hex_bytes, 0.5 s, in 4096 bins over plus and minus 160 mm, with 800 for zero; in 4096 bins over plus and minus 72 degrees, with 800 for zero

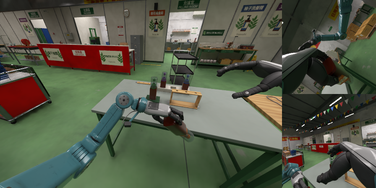R 279 127 271, -84 49 20, -2 -41 91, 77, tips 15 1 125, 24 92 126, 6 93 126. L 135 316 278, 66 75 6, -72 60 36, 50, tips 15 -12 125, 24 -77 126, 6 -77 125. Base. Head 15 32. Camera 1315, 0 53 85, 100 0 0

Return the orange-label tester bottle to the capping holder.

8DE83E71A7D584284D33C8008008008008008008008008006103F54699257397B4A2D800800800800800800800800800800800800800800
